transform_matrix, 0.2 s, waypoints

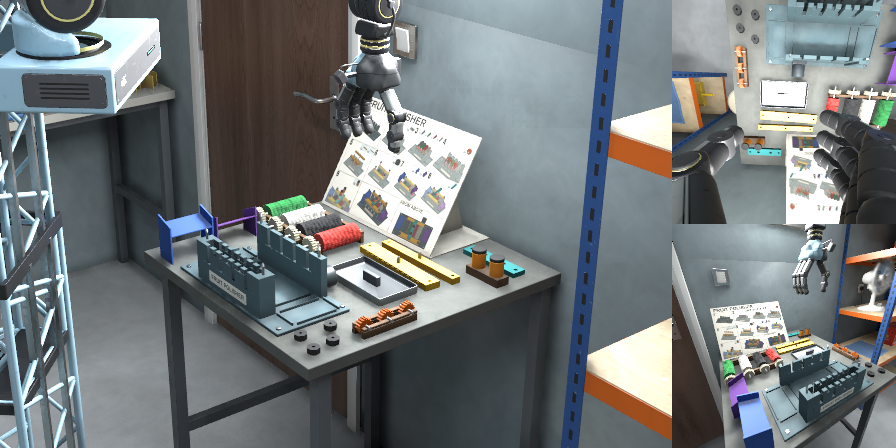R 582 361 350, 0 -1 -100, -65 76 0, 99, tips 0 -67 176, 30 55 178, 0 55 178, -30 55 178. Base. Camera 663 -1840 1104, -7 91 -40, 100 7 0
matrix: -0.764 -0.646 -0.001 0.582 -0.646 0.764 -0.005 0.361 0.004 -0.003 -1.000 0.350; gripper: 0.099; thumb: 0.000 -0.067 0.176; index: 0.030 0.055 0.178; middle: 0.000 0.055 0.178; ring: -0.030 0.055 0.178
base: 0.000 0.000 0.000

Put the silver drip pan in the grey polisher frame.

matrix: -0.763 -0.646 -0.001 0.582 -0.646 0.763 -0.006 0.361 0.005 -0.003 -1.000 0.351; gripper: 0.081; thumb: 0.000 -0.058 0.176; index: 0.030 0.044 0.178; middle: 0.000 0.044 0.178; ring: -0.030 0.044 0.178
